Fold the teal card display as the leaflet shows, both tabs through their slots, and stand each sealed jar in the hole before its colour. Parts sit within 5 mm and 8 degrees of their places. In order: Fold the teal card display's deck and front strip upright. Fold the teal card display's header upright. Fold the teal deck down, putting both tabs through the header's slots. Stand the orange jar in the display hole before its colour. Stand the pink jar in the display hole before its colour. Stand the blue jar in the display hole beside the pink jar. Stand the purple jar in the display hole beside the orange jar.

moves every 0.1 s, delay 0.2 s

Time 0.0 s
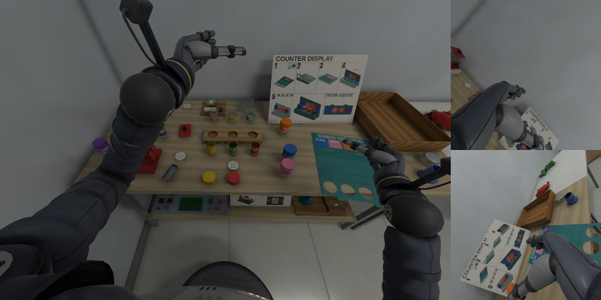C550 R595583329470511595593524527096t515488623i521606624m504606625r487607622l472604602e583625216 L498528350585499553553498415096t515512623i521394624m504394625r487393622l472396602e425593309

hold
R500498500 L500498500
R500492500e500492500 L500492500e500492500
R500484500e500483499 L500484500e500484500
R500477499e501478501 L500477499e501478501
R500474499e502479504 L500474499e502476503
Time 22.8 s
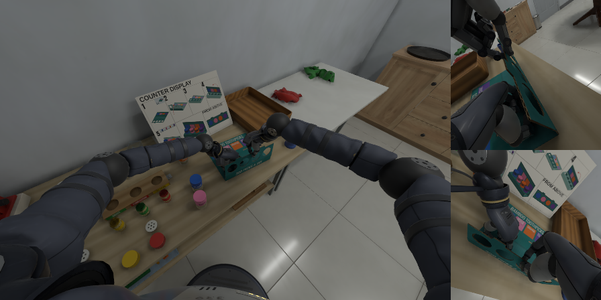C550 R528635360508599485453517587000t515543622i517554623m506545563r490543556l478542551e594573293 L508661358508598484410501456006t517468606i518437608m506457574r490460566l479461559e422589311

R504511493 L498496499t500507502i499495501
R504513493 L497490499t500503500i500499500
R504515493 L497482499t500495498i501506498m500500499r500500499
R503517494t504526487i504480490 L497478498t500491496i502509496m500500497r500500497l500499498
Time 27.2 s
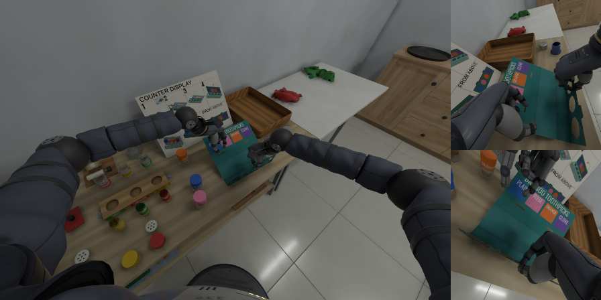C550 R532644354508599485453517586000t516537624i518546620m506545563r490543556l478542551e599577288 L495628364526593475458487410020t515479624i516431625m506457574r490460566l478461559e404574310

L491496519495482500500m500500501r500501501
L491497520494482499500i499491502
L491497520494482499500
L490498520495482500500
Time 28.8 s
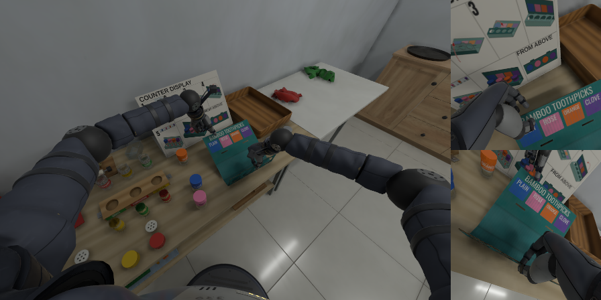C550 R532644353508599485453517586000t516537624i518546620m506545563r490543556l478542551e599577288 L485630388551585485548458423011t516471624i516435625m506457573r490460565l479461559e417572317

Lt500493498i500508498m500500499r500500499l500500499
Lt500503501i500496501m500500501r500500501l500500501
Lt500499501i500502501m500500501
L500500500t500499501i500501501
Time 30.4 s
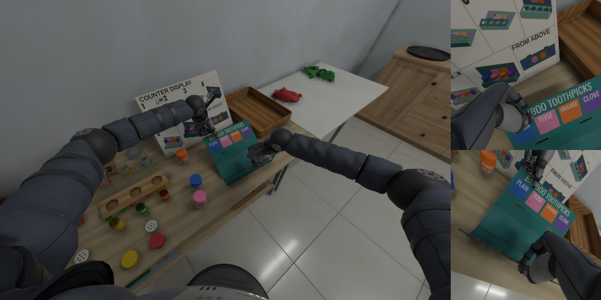C550 R532644354508599485453517586000t516537624i518547620m506545563r490543556l478542551e599577288 L488633387551585485548458423000t516461624i517449624m506456571r490460563l479461557e419574317

Lm500500497r500500497l500500498
Lm500500497r500500497l500500498
hold
Lm500500497r500499498l500499498
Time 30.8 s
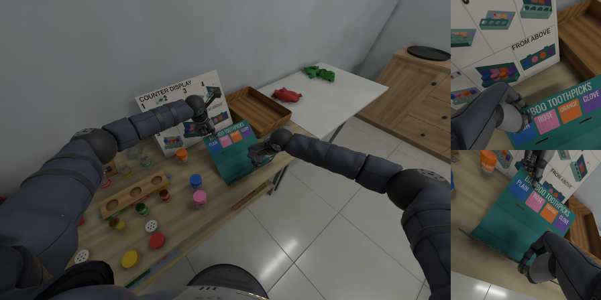C550 R532644354508599485453517586000t516537624i518547620m506545563r490543556l478542551e599577288 L488633387551585485548458423000t516461623i517449624m506456568r490460560l479461554e419574317

hold
L499500501
Lm500499498r499499499l500499499
hold
hold
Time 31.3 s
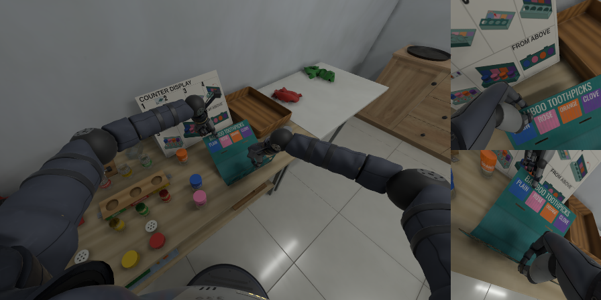C550 R531644354508599485453517586000t516537624i518547620m506545563r490543556l478542551e599577288 L488633387551585485548458423000t516461624i517449624m506456564r491459558l479459552e419574317

R500503501 L505489493506500503500r500499499l500499499
R499504503499499500500 L510477485511500506500
R499504504499498500500 L512474481512500508500
R498503504500498500500 L512478481511500508500
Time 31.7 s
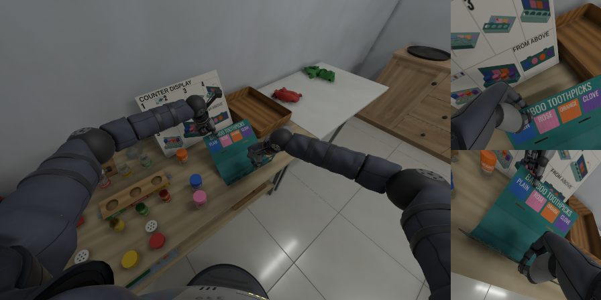C550 R531645354508599485453517586000t516537624i518547620m506545563r490543556l478542551e599577288 L489630385549587490549463421000t516461623i517449624m506455563r490458556l478458551e418573316

R498503504500498499500 L512482482510500507500
R498504504500498499500 L512485483509500506500
R498505505500498500500 L511488484508500505500
R498505505500498500500 L511490484507500505500
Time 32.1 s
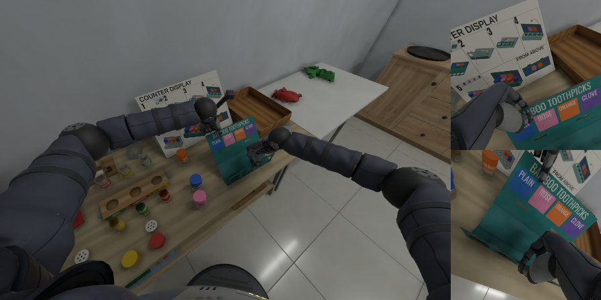C550 R530645356509598485450518585000t516537624i518546620m506545563r490543556l478542551e597578290 L493621378539592505552482417000t516460623i517449624m506455563r490458556l478458551e415570317

R498506504500498500500 L511492485506500504500e505495503
R498506503 L510494487506501504500
R499506502500499500500 L509496489505501504500
L508499490504500503500
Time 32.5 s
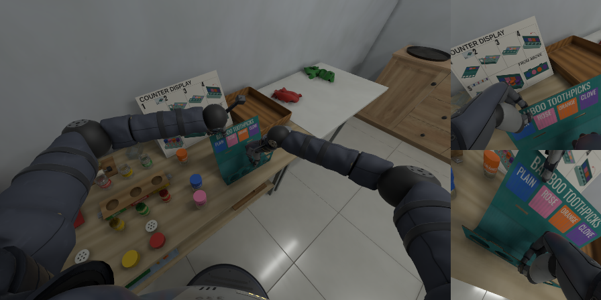C550 R529645357509598485448517584000t516536624i518546620m506545563r490543556l478542551e595578291 L497616372533593515553495416000t516460623i517449624m506455563r490458556l478458551e418568318

R500506501 L506502492503500502500
R499506502 L505505494502500502500
R499506503 L503509497
R499505503 L502513498500501501500
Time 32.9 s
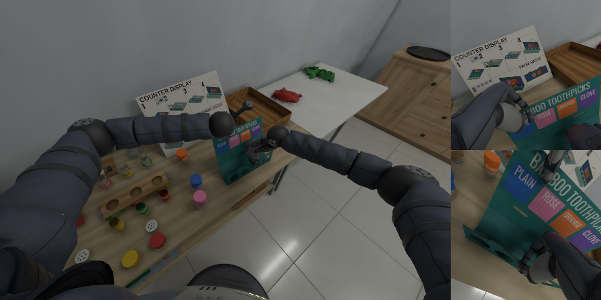C550 R529645358509598485447517583000t516536624i518546620m506545563r490543556l478542551e595578291 L500614368530593522553503416000t516460623i517449624m506455563r490458556l478458551e420568319

R499502503 L502517499t503475488i506526486r500499499
R498498504501500501500 L501521499t502478489
R498495505502500502500 L501523500
R498493504503500502500 L500521502t502479490i506530484
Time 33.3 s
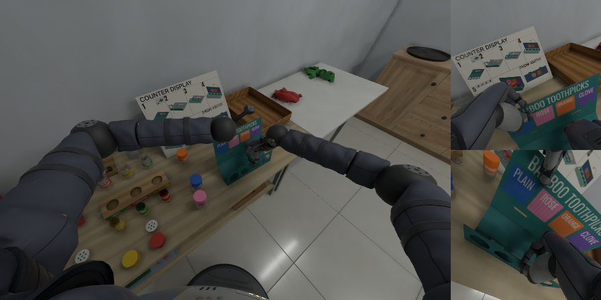C550 R529645359509598485447518583000t516537624i518547620m506545563r490543556l478542551e594578292 L501616367529593524553505415000t516456622i516446625m506455563r490457556l478458551e421569319

R498492503503500501500 L499519503498500500500
R499493503503500501500 L498519504e500503499
R499494504503500502500t503529487i503482490 L498518504498500499500t503476488i506528484
R499495503 L499517503498500498500
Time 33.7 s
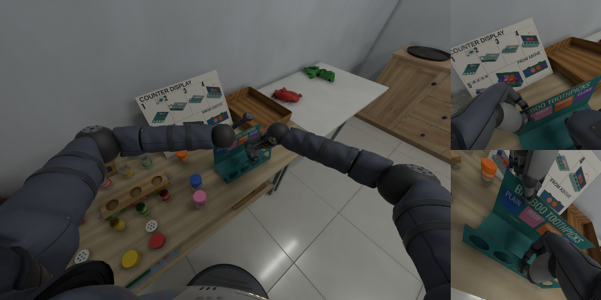C550 R528641360507599489447513584000t516537624i518548621m506545563r490543556l478542551e595577291 L500624368528593522553504415000t516458623i517448625m506455563r490457555l478458551e421573318

R499496502502500501500 L500514502498500499500
R500497502502500501500 L500510501
L500505501499501499500
L499505503i505527485
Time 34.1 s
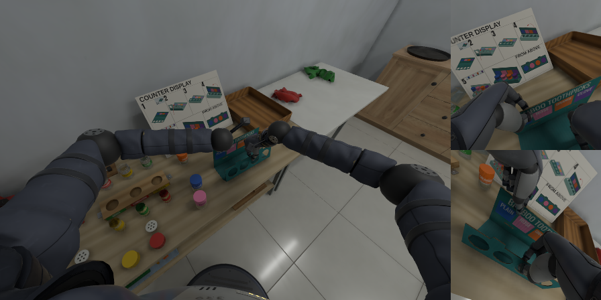C550 R527639361505600492447510584000t516538624i518548621m506545563r490543556l478542551e596576291 L499630369530593520554501416000t516458623i517448625m506455563r490457555l478458551e421575317

L497505506499500500500
L496505508
L497505506
hold
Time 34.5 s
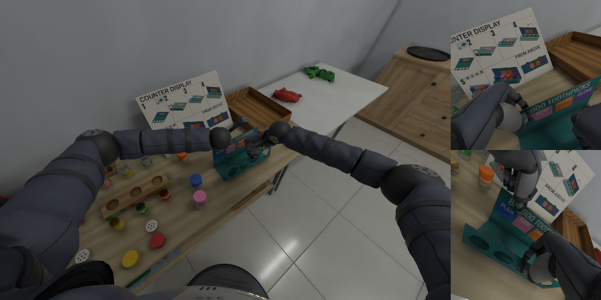C550 R527639361505600492447509584000t516538624i518548621m506545563r490543556l478542551e596577291 L498630370531593520553501415000t516458623i517448625m506455563r490457555l478458551e421575317

Rt503528488i504480489
hold
Rt502521492i503485492
Rt500508498i501495498
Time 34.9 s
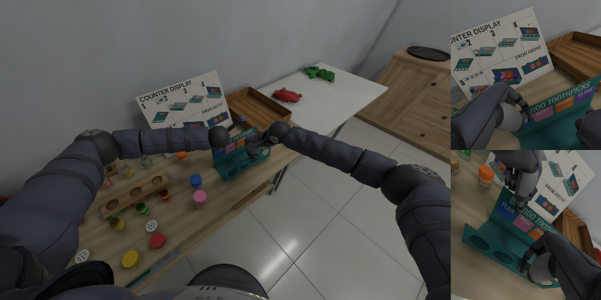C550 R527639361505600492447509584000t516537624i518548621m506545563r490543556l478542551e596577291 L498631371531593520553500415000t516458623i517448625m506455563r490457555l478458551e420575317

Rt500500499i500501500
Rt500499499i500503500
Rt500498499i500504500
hold
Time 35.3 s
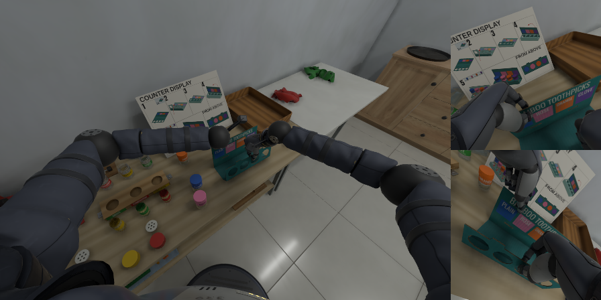C550 R527639361505600492447509584000t515535625i518549622m506545563r490543556l478542551e596576291 L498631371531593520553500415000t516458623i517448625m506455563r490457555l478458551e420575317

R500499501t500496500i500505501m500500501
R500489501t500487500i499517503m500501503r500499502l500499501
R501478499t500480500i498527503m500499507r500498506l501498505
R504478492503499502500m500499504r500499504l500499504e516489494
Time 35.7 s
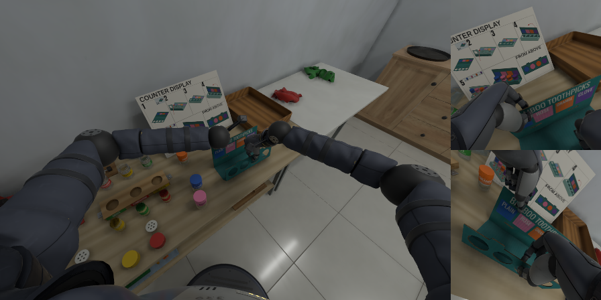C550 R527638361505600492447509584003t515531624i518555622m506545564r490543556l478542551e596577291 L498631371531593520553500415000t516458623i517448625m506455563r490457555l478458551e420575317

R507485483507499505500i499512501m500499507r500497504l500499503
R511494474511499507500r500498504l501498503 Lt501477488i505528484
R514501468513499509500i500502500
R515509469512499509500m500500502l501499502
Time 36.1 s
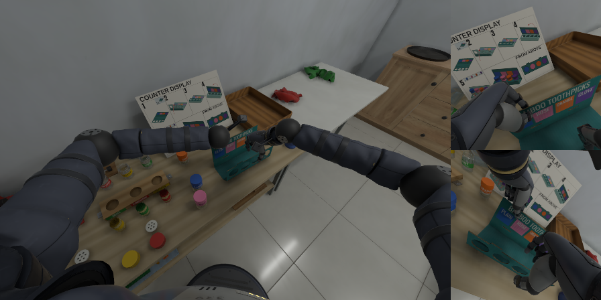C550 R529630356501600500446500584034t515513624i516580625m506544571r490540562l478540556e603573287 L498630371531593520553500415000t516458623i517448625m506455563r490457555l478458551e420575317

R514513474510499507500r500501502l500500501
R508511486505500504500
R502505496501500502500l500501501
R500501501
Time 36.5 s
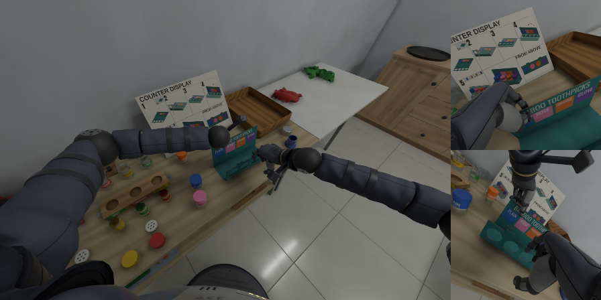C550 R534633344490598517446480582035t515513624i516581625m506544574r490540565l479538558e616579271 L498630371531593520553500415000t516458622i517448625m506455563r490457555l478458551e420575317

Rl500501501
hold
R500502501501500500500
R500509502505500503500
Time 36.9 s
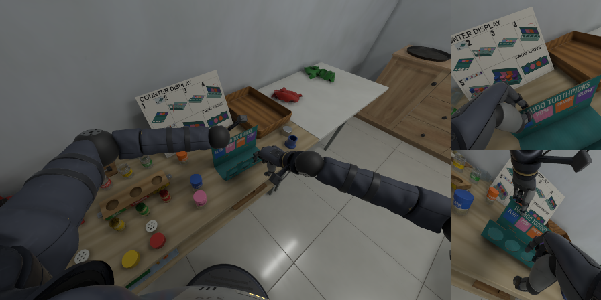C550 R534634344489598517446479582035t515513624i516581625m506544574r490540566l479539559e617580268 L498630371531593520553500415000t516458622i517448625m506455563r490457555l478458551e420575317

R499516503508500506500 L500505501499500500500
R499516505509500506500 L499505502498500500500
R497511507509500506500 L499505502498499500500
R494507510509500506500 L499505503498499499500
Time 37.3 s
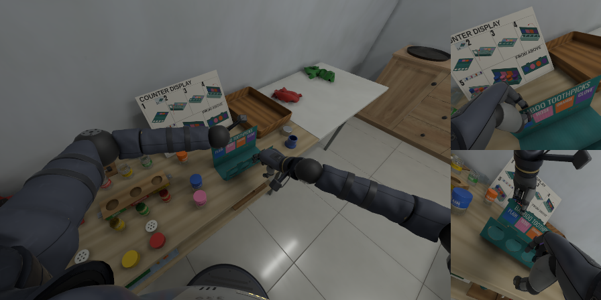C550 R534638345483595525447470580035t515513624i516581625m506544574r490540566l479539560e617584266 L498630372531593519553500415000t516458622i517448625m506455563r490457555l478458551e420575317

R491504514508500505500 L499505503497500499500
R490504516507501504500i499500500 L498505503497500499500
R491505516505501504500 L499505502497500499500
R491505515504500503500 L499505501497500499500
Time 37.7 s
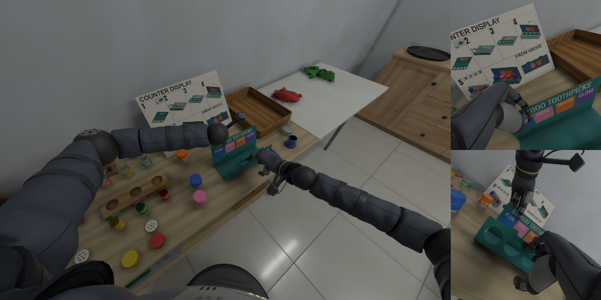C550 R531640350476590537450456575035t515513624i516581625m506544574r490540566l479539560e614593262 L497631373532593517554497416000t516458622i517448625m506455563r490457555l478458551e420575317

R491505515503500502500i500501501 L499505501498500499500
R491506515
R491508514499500499500
R492509513498500498500
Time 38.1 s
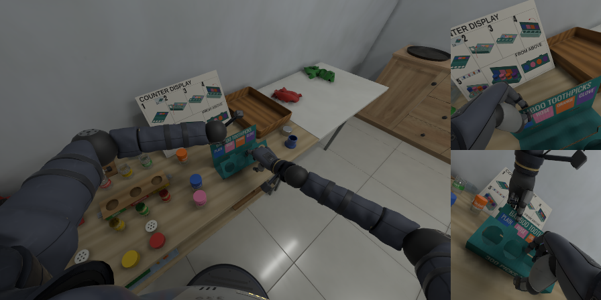C550 R526642357473587541453450573035t515513624i515581626m506544574r490540566l479539560e608598264 L496631374534593515554494416000t516458622i517448625m506455563r490457555l478458551e419574317

R493509511497500498500 L500504500
R495510509497500498500
R495509508497500498500
R496510506496500497500i500500499
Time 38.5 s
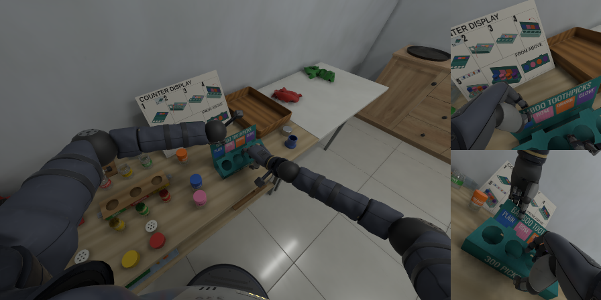C550 R523646362475589539451454574035t515513624i515581626m506544574r490540566l479539560e603598269 L496631374534593515554494416000t516458622i517448625m506455563r490457555l478458551e419574317

R497508506496500497500 Lt502477490
R498507504496500497500
R498506503496500498500
hold
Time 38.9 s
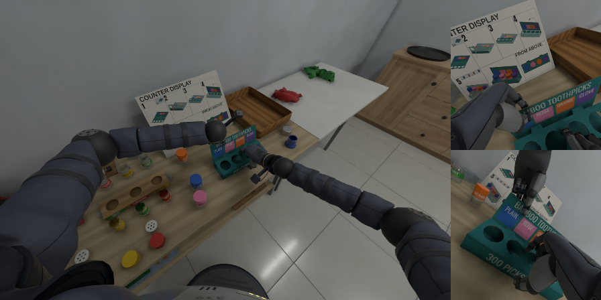C550 R522649364478591534450459576035t515513624i515582625m506544574r490540566l479539560e600596274 L496631374534593515554494416000t516458623i517448625m506455563r490457555l478458551e419574317

hold
R501504500499500499500
Ri500500501
hold
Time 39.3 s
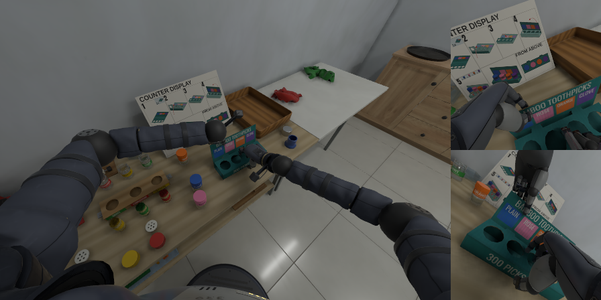C550 R521650365479592532449462577035t515513624i515581625m506544574r490540566l479539560e599594277 L496631374534593515554494416000t516458623i517448625m506455563r490457555l478458551e419574317

R500503501
R500504501
R501505500 L501505499
R501506499 L501505499500500501500
R501506500e500498501
R501506500e499498502 L502505498500500501500
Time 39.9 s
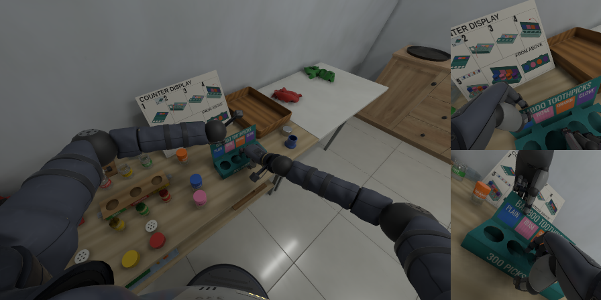C550 R521650364479592532449462577035t515513624i515582626m506544574r490540566l479539560e600594277 L496631374534593515554494416000t516458623i517448625m506455563r490457555l478458551e419574317

R501507500i501499500 L502505498
L502505497500501501500
R500506501 L502505497
L502505497
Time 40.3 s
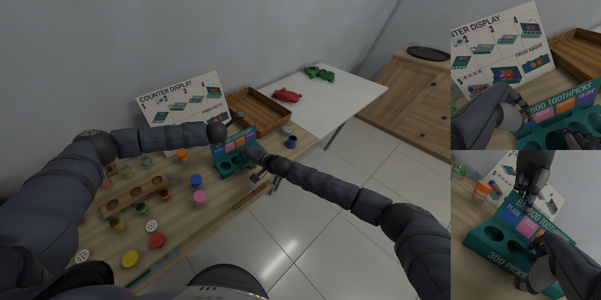C550 R522651364479592532449462577036t515513624i515582625m506544574r490540566l479539560e600594277 L497631373533593516554495416000t516458623i517448625m506455563r490457555l478458551e419575317

R500503501 L502505497
R500502501 L502505497500500501500t501478489i506529483
L502505497
L503505496
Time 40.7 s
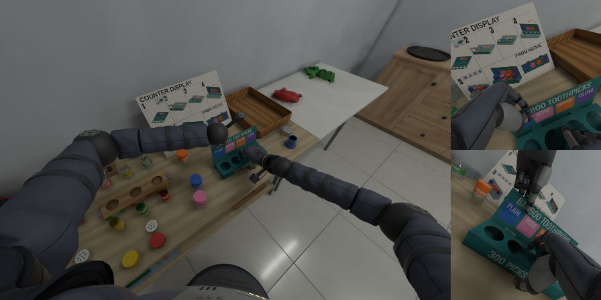C550 R522652364479592532449462577035t515513624i515582625m506544574r490540566l479539560e599595277 L497631373532593517554496416000t516458623i517448625m506455563r490457555l478458551e419575317

L505505493500500501500
R500501500500500500500 L506505491501500501500
R499498501503500502500 L504506493
R499493502506500504500i501498500 L502507497
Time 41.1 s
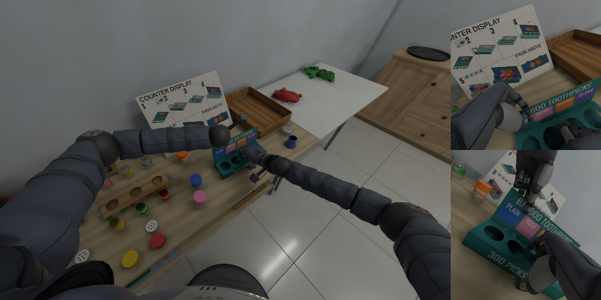C550 R522652364479593532449462577035t515513624i515582625m506544574r490540566l479539560e599594277 L499631370531593518554498416000t516459623i517448625m506455563r490457555l478458551e420575317

R499491502507500505500 L501508499
R499492503507501505500i499500500
R499496503i499501500
R498500504
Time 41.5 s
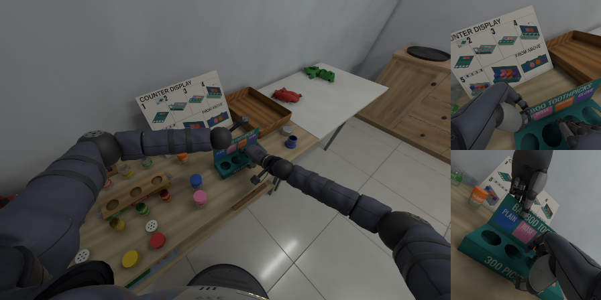C550 R521648365474588539452453574035t515513624i516580625m506544574r490540566l479539560e599598273 L499631369532593519554499416000t516459623i517449624m506455563r490457555l478458551e421576317

R497502506 L500508500
R496503506
hold
Rt500503501
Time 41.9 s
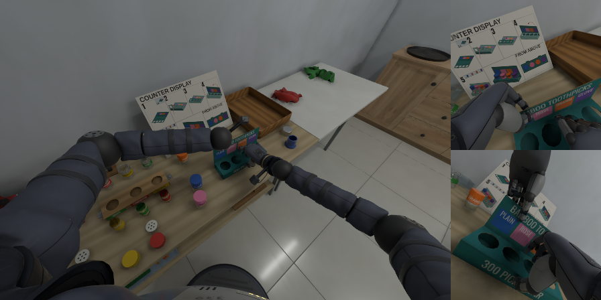C550 R520648367473587541453451573037t515510624i515581625m506544574r490540566l479539560e598601272 L499631370532593519554499416000t516459623i517449624m506455563r490457555l478458551e421576317

R499502503t500505501
hold
R501500501t500499500i500507500 L500507500t501484494i504519491
R505495494t500497500i500508500 L500503500t500496499i501505498
R509485489t500496500 L500501501t500501500i500499500e500495502
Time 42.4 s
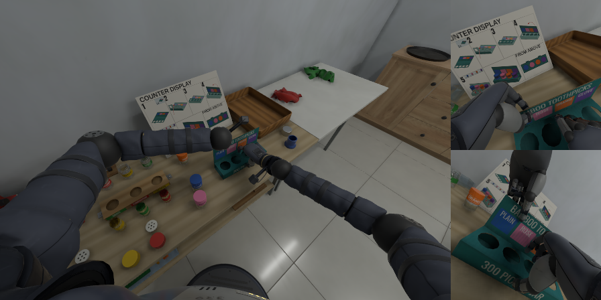C550 R520648367473587541453451573039t515508625i515581625m506544574r490540566l479539560e597601273 L499631370531593519554499416000t516459623i517449624m506455563r490457555l478458551e421576317

R510468488 L500501501t500502500i500498500e500497501
R509456491500499498500 Lt500500499i500500499e500499500
R506459497499498492500 L499500500t500500499i500499500
R504467503498498487500 L499495500t500505500i499493500m500500501r500501501l500501501
